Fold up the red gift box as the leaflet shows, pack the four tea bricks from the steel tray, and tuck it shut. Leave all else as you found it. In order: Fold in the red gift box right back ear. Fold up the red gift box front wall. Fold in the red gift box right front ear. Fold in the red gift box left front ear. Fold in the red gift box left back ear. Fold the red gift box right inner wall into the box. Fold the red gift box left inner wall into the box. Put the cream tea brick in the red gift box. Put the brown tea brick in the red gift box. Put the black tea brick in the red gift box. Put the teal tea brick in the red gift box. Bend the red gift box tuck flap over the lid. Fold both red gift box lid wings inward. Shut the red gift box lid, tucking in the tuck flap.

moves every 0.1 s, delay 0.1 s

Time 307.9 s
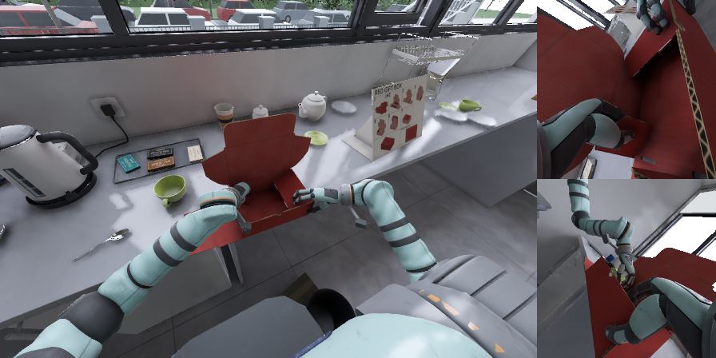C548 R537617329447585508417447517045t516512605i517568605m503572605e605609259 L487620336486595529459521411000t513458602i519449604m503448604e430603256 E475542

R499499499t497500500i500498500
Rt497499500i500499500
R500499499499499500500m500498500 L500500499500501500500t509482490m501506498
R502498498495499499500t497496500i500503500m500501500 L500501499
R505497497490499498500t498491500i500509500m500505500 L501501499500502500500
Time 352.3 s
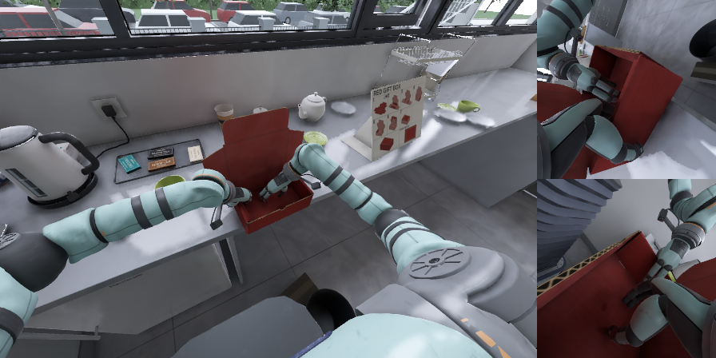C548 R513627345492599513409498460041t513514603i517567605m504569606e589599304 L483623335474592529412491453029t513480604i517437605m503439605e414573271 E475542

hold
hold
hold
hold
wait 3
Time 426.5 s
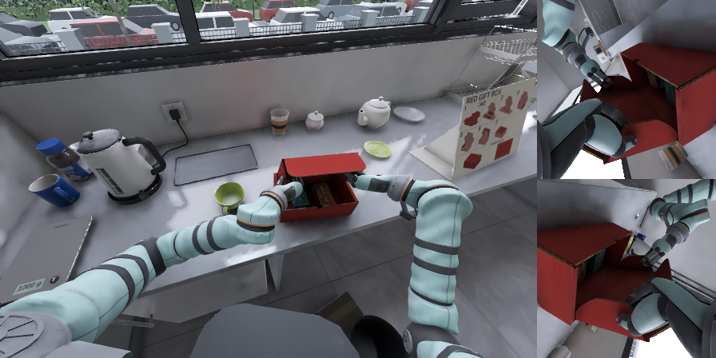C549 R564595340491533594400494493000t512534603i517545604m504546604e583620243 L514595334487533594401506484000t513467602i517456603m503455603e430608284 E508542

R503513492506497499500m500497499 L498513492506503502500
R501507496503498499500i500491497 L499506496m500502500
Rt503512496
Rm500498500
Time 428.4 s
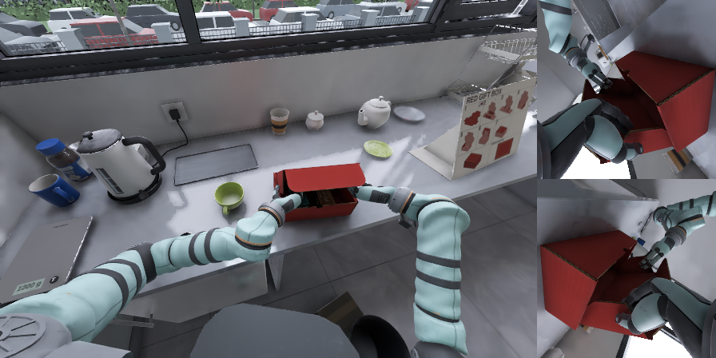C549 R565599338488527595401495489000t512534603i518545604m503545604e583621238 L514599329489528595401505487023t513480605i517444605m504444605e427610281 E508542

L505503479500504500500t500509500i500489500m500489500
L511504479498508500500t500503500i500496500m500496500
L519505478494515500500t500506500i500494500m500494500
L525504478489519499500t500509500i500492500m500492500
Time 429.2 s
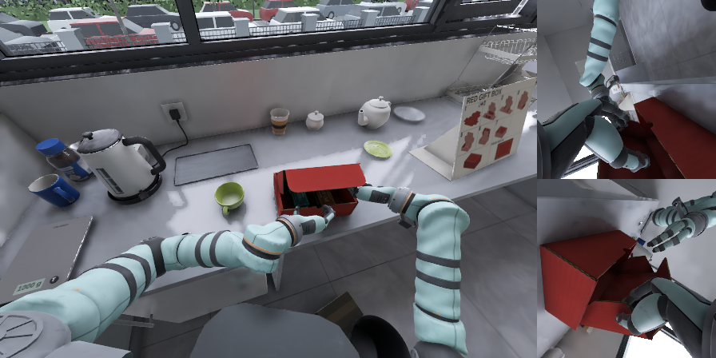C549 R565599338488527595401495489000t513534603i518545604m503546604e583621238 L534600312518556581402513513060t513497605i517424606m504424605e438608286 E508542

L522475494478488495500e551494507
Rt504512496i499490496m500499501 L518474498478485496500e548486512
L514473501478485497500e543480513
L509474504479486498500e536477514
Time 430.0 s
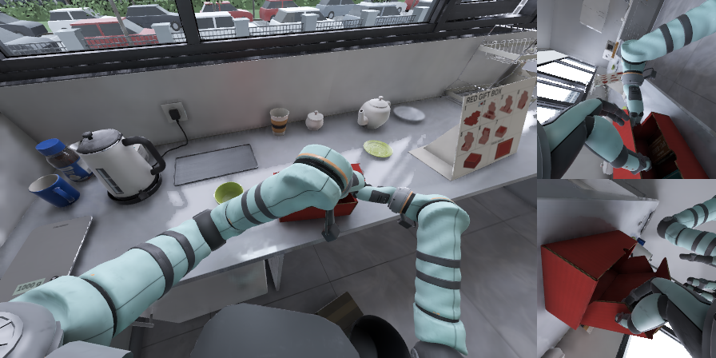C549 R565599338488527595401495489000t513534603i518544605m503546605e583621238 L542580314498595531409511460062t513498605i517424606m504424605e468590298 E508542

L491479519484480499500e494458527
L493483520486478499500e490456526
L495489519488477499500e489457522
L496494518490476499500e490459516
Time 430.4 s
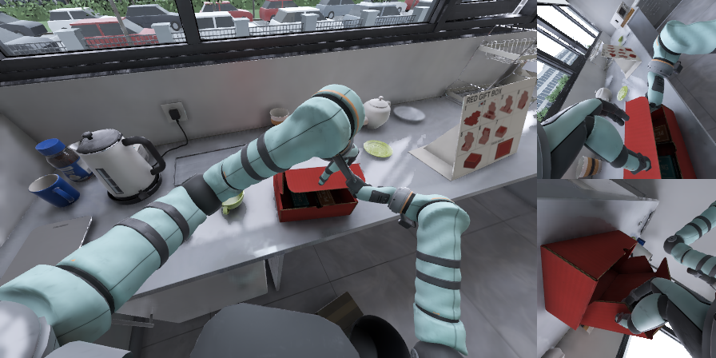C549 R565599337488527595401495489000t513534603i518544605m503546605e583621238 L540573322492599508427500432062t513498605i517424606m504424605e465570309 E508542

L498498517492475499500e493463511
L500502516493475499500e500474506
L501507515494476498500
R499499500 L501511514496479498500
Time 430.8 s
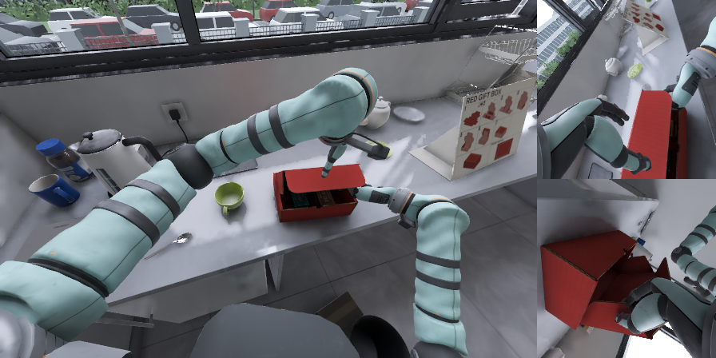C549 R565599337488527595401495489000t513534603i518544605m503546605e583621238 L540575330493600493458491410062t513498605i517424606m504424605e464558313 E508542

L500515512499483497500
L499516508506488496500
L498515503514493495500
L498512500517497495500
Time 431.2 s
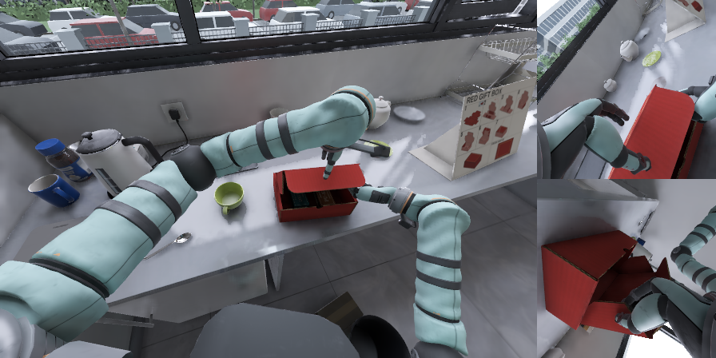C549 R565599337488527595401495489000t513534603i518544605m503546605e583621237 L540582334500600501476501403062t513498605i517424606m504424605e464562312 E508542

L498505499510500497500
L499500499
hold
Lt500499500
hold
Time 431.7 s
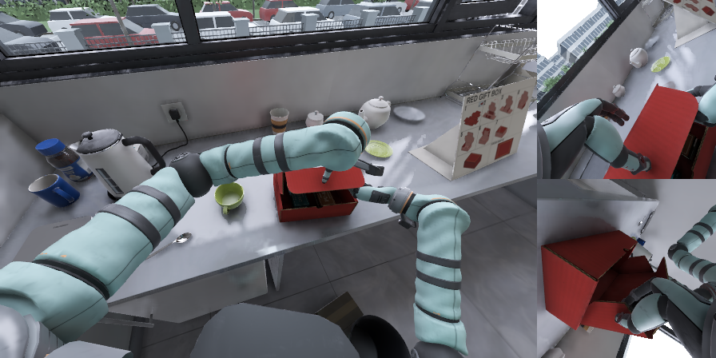C549 R565599337488527595401495489000t513534603i518544605m503546605e583621238 L540583334502600509476509403062t513498605i517424606m504424605e462565312 E508542

hold
L498499499
L498499500
L498499500
Lt500498500
hold
Rt502511496i499492496m500499499
Rt501505498i499497498
Rt500499500i500501500m500501500 L499499499501500500500
Ri500501500
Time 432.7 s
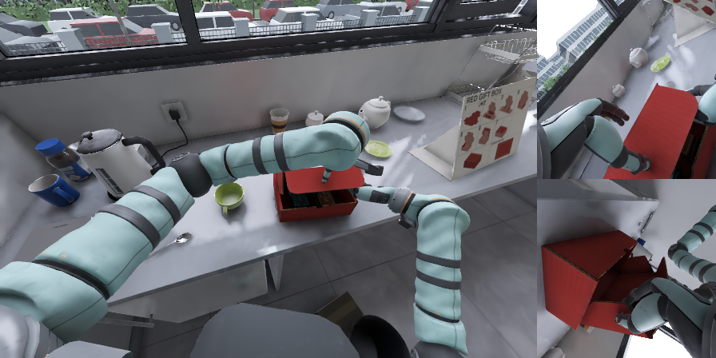C549 R565599338488527595401495489000t513533603i518545604m503546605e583621238 L540584334502600509476510403062t513498604i517424606m504424605e462565312 E508542

Rt501498500i501502500m500502500
Rt501498500i500503500m500503500
Rt501496500i500505500m500506500
Rt500491500i500509501m500509500 L498499499
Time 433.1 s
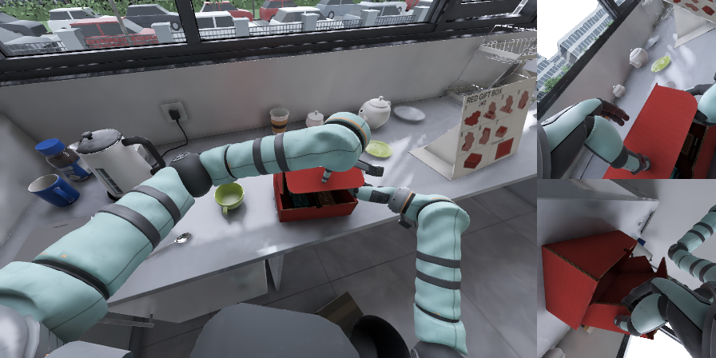C549 R565599338488528595401495489007t513529604i518548604m503549605e583621238 L540584334502600510476510403062t513498604i517424606m504424605e462565312 E508542

Rt500490500i500508501
Rt500492500
R499498498t500498500
R501499491i500501500
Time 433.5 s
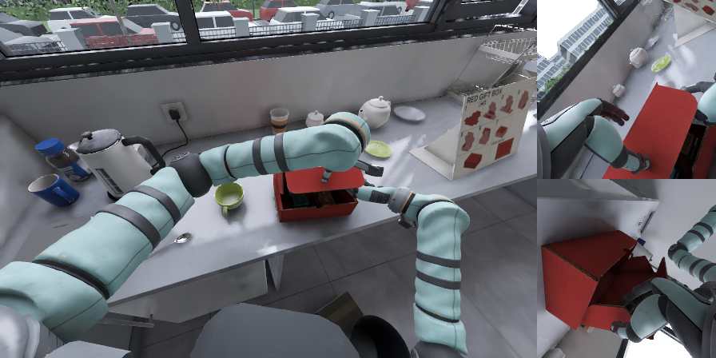C549 R565599337488528595401495489023t513520604i518556605m503556605e583621237 L540584334502600510476510403061t513498604i517424606m504424605e462565312 E508542

R503501482t500500501i500503500m500502500
R509501479t500499501m500503500 L499499499
R517500483 L499499499501500500500
R526498492t500497500i500504500m500504500e515496494 L498502500504500499500
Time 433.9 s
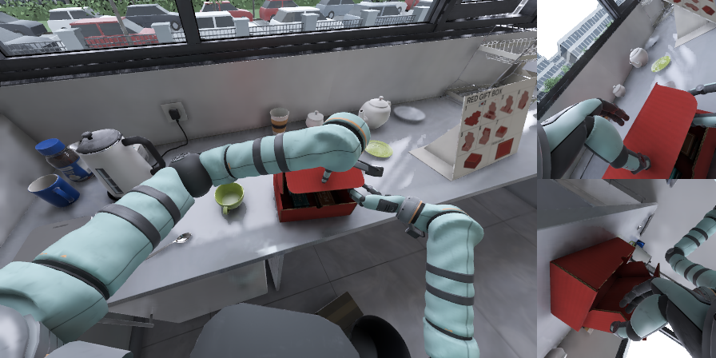C549 R569600330488528595401495489026t512520605i518558605m503559605e586622230 L540584334502599510476510403061t513497604i517424606m504424605e462565312 E508542

R534495500t500497500e519492503 L498506501508500498500
R536494504 L497510502508500498500t499500500
R533494505 L497512503507500498500
R520495503 L497514506503500499500
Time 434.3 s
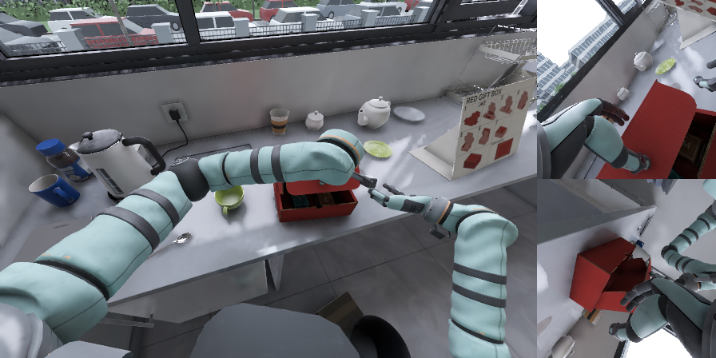C549 R585598331488528595401494489031t512517605i518562605m503562605e595618232 L540588336505598521477521405061t513498604i517424606m504424605e460569311 E508542

R506497501 L497516508498500500500
L497517505499500500500
L498518500502500499500
L498518495508500498500
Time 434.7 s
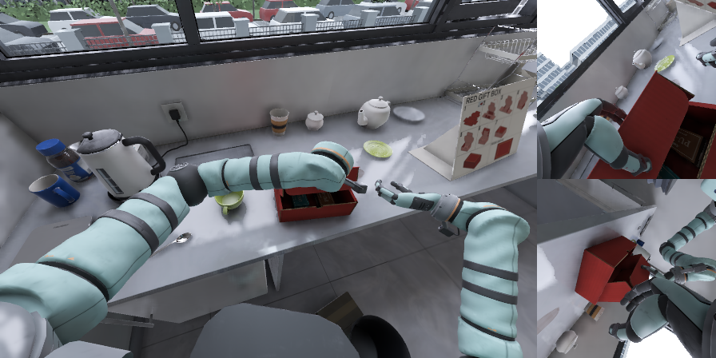C549 R587598332488528595401495489032t512517605i518562605m503562605e597617232 L539595338505598521477521405064t513500604i517424606m504424605e458573310 E508542

L499518491513500497500
L499519488517500496500t499497500
L498519487520500495500
L498513491514500496500t499496501
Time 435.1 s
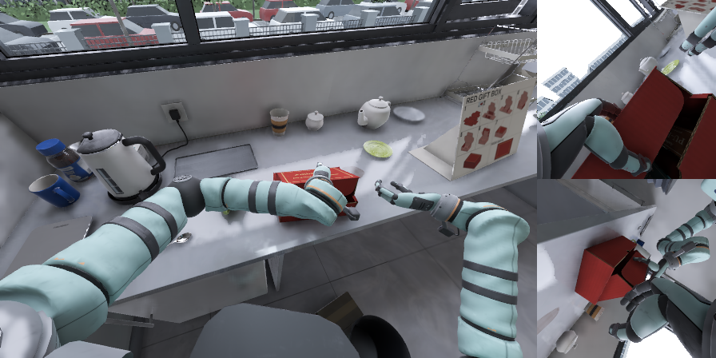C549 R587598332488528595401495489032t512517605i518562605m503562605e596617232 L539603334510589544479545413065t513499604i517421605m504423605e456580307 E508542

L499504496
Li501504500
Lt500498500i501502500
Lt500494501i500505501m500502500
Lt501492500
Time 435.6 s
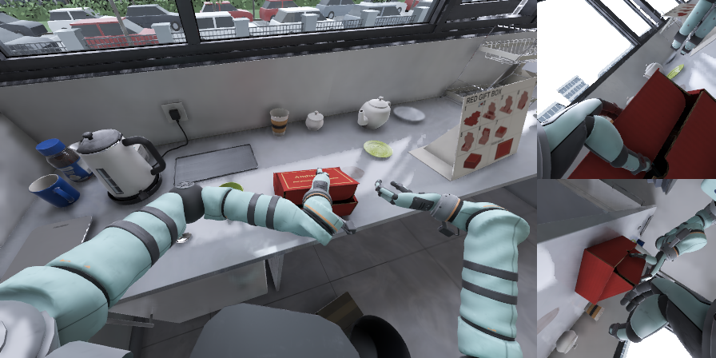C549 R587598332488528595401495489032t512517605i518562605m503562605e597617232 L540604333512587548480549415064t512499605i518421605m504423605e456582307 E508542

hold
R500499500 Lm500502500
Lt500495500i500505500
Lm500503500
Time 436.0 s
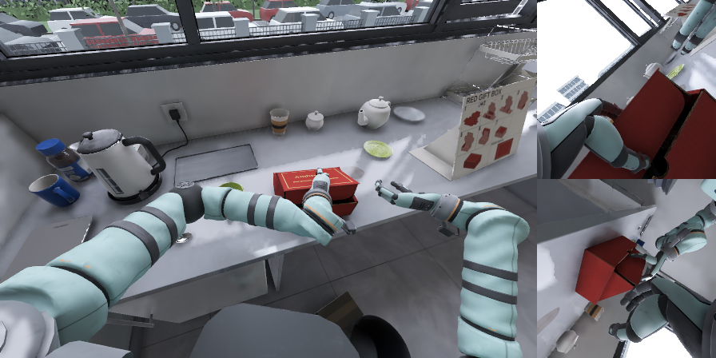C549 R587598332488528595401495489032t512517605i518562605m503562605e597617232 L540604333512587548480549415061t513497605i518422605m504424605e456582307 E508542

hold
Lm500502500
L500500499498500501500t500497501i500503501m500501500
L501502497494500502500t500498500
L502503495489500503500t500499500i500502500e505497501
L503502495484500503500t500495500i500505500
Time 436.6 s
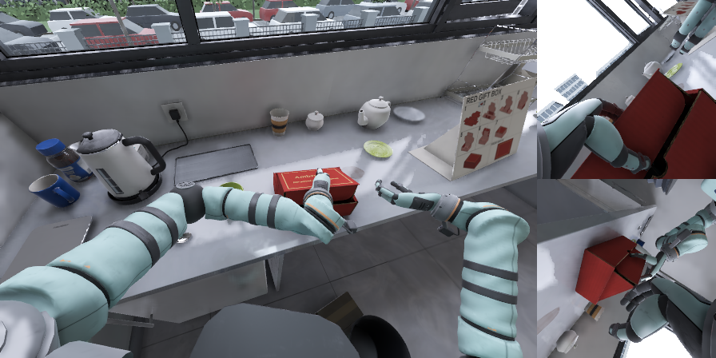C549 R587598332488528595401495489032t512517605i518562605m503562605e597617232 L540605332510590542479543412063t513498605i517421606m503423605e457581307 E508542

R499499500 L503500496481500504500t499493500m500502500
L501499497479501505500
L500500497479501505500i501505501m501504500
L500502496483500504500t500494500i500506500m500505500
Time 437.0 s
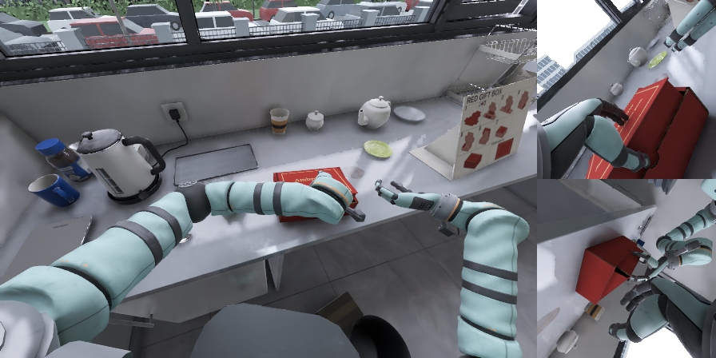C549 R587598332488528595401495489032t512517605i518562605m503562605e597617232 L541606330503599514477515404058t513494605i517424605m503422605e461580306 E508542

L500505496489500503500t500498500i500504500m500503500
L499506497t500501500i500502500m500501500
L499506497498500500500t500508500i501496500m500498500
L498506498e499500500
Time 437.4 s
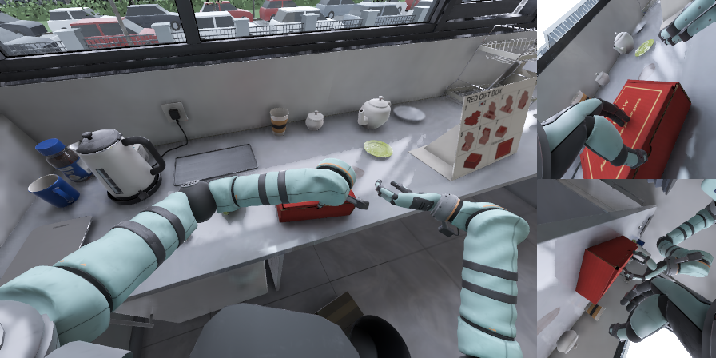C549 R587598332488528595401495489032t512517605i518562605m503562605e596617232 L541608329500600501477501403053t513491605i517427605m503424605e462581306 E508542

L499504498i501496500
L499501499i500499500
hold
L499499499m501500501
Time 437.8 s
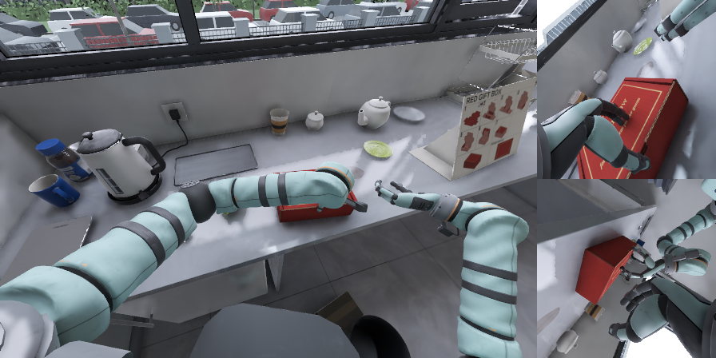C549 R587598332488528595401495489032t512517605i518562605m503562605e596617232 L541610328500600500477500403063t513498605i518423605m503423605e462581306 E508542

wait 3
Lm501501500
hold
L500500500
L500501500
hold
hold
R502495500t500495500i500505500m500505500 L495489498500501500500t500502500i500498500m500498501
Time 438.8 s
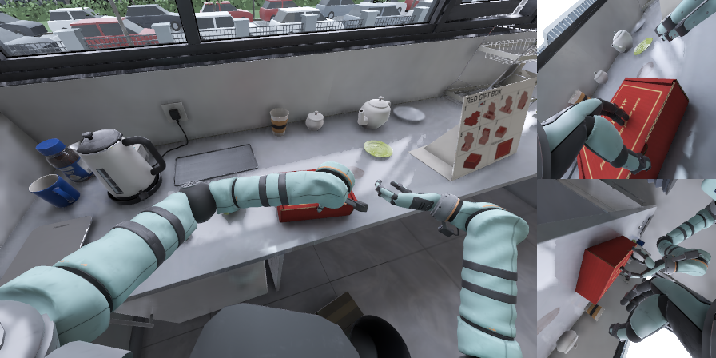C549 R587598332488528595401495489032t512517605i518562605m503562605e597617232 L541610329500600500477500403062t513498605i518423605m504423605e462581306 E508542

R504491500t500498500i500502500m500502500 L490478498t500504500i500497500m500496501
R504489500t500493500i500507500m500507500 L482474500501502499500t500505500i500495500m500494500
R504488499t500498500i500501500m500501500 L472475501502504499500t500503500i500497500m500497500
R504489499t500493500i500506500m500506500 L462477502503506499500t500506500i500494500m500494500
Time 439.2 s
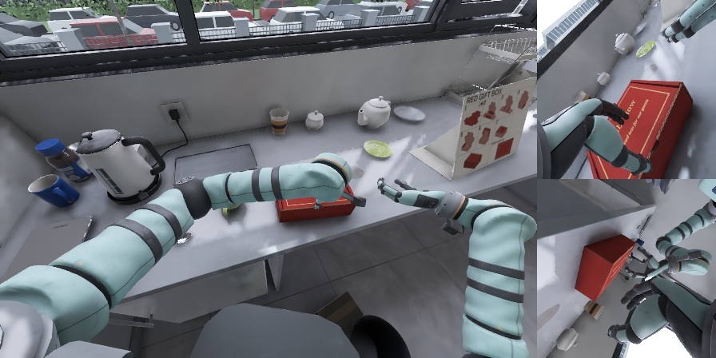C549 R589595332488528595401495489040t512513605i518566605m503566605e599615233 L535602328501600501474502403071t513502605i518419606m504419606e454578308 E508542

R503489500t500498500i500501500m500501500 L455479504503507499500t500503500i500497500m500497500
R504489500t501493500i500507500m500507500 L452480505503507499500t500507499i500494499m500492500
R505490500t501498500i500502500m501502500 L451481505503507499500
R505490500t500493500i500507500m501507500 L451481505503507500500
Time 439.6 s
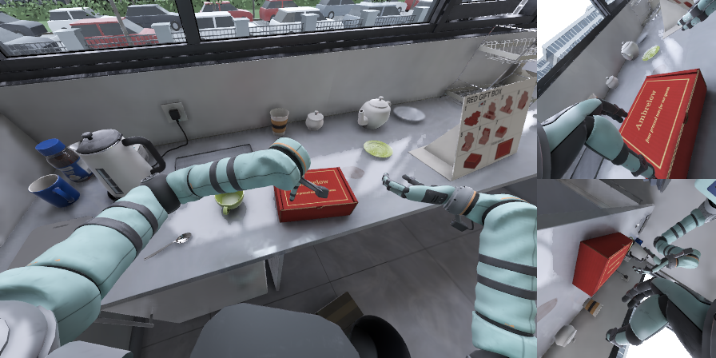C549 R591591332488528595401495489050t512508605i518571605m503571605e603613234 L516593330504600506464507407081t512508604i518413605m504413606e433577309 E508542

R504490499t500490500i499510500m500510500 L455482505503507500500
R502493499t500485499i500515499m500515500 L472488503502504500500
Rt500486498i500513499m500514500 L490495500501501500500
Ri500508499
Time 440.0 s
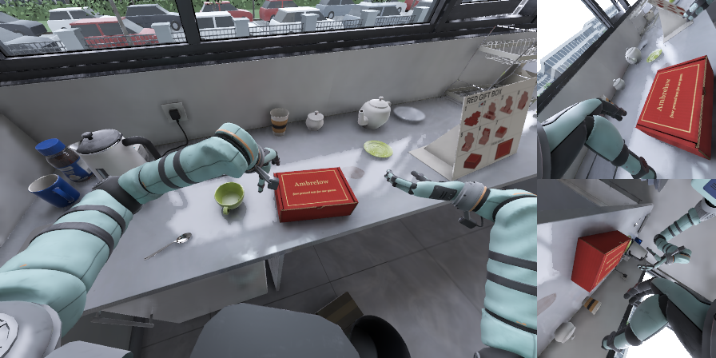C549 R593588332488528595401495489074t513496605i518583605m503583606e605612235 L502587332505599510457511410081t512510603i518411604m504410606e421575306 E508542

Rt500495499i500504499 L500499500
hold
hold
hold
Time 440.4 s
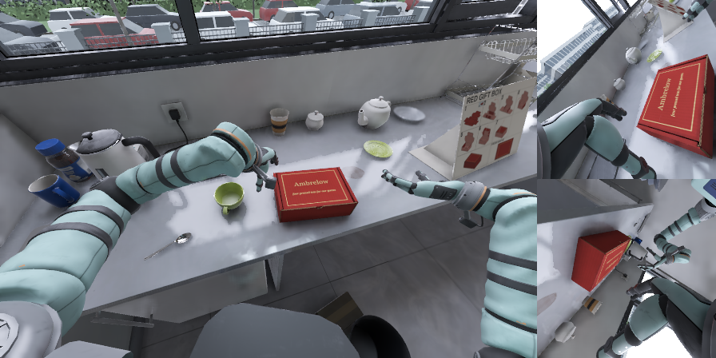C549 R593588332488528595401495489080t513489603i518588605m504589605e605612235 L501587333505599509457511410081t512510603i518411604m504410606e420575306 E508542

hold
hold
hold
hold
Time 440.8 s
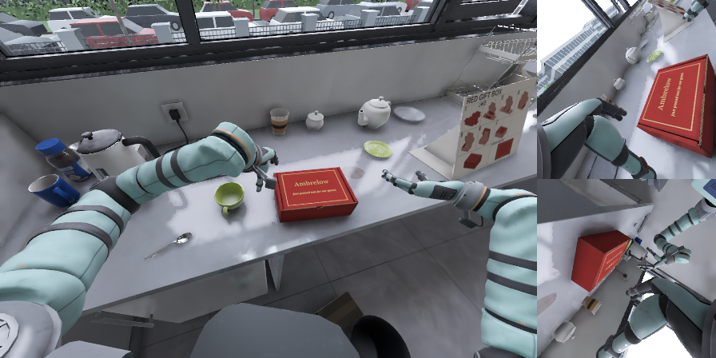C549 R593588332488528595401495489080t513489603i518587605m504589605e605612235 L502587333505599510457511410081t512510603i518411604m504410606e420575306 E508542

hold
hold
hold
hold
